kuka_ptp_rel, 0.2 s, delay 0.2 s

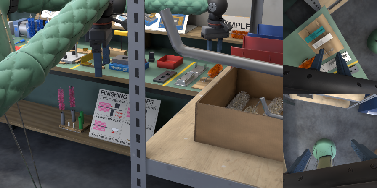R joints 72 58 -57 129 -86 110 -111, 586 -260 304, 0 0 -100, 0 -100 0, 110. L joints 77 42 -74 73 79 -95 -40, 948 369 157, -1 0 -100, -93 -36 1, 33. Torso joints 679. Base. Camera 839 -1480 726, -10 92 -38, 99 11 -1

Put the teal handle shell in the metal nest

L: PTP_REL {A1 -0.08, A2 -2.29, A3 -1.58, A4 -5.44, A5 0.04, A6 2.28, A7 -16.05}
